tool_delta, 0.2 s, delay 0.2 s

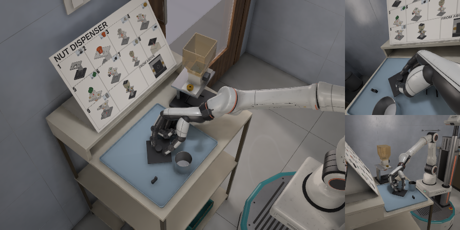R -45 1105 672, -45 68 -58, -78 0 62, 13, tips 22 42 175, 23 90 177, 9 62 103, -14 57 92, -30 56 83. Camera 1138, 0 81 59, 100 0 0

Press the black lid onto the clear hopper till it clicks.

R501502501499500500493t500505500i500495499m500500492r500501493l501501495
